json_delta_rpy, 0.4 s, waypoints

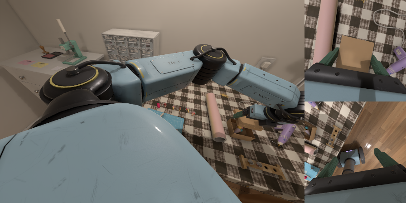R 445 -198 232, 0 0 -100, 0 -100 0, 110. L 586 90 92, 31 30 -90, 69 -72 0, 92. Camera 59 70 498, 33 60 -73, 88 -48 0

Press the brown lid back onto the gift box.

{"right": {"position": {"x": -0.1, "y": 0.1, "z": 0.2}}, "left": {"position": {"x": -14.6, "y": -14.3, "z": -3.8}, "rotation": {"roll": -0.2, "pitch": 0.6, "yaw": 1.0}, "grip": 0.81}}
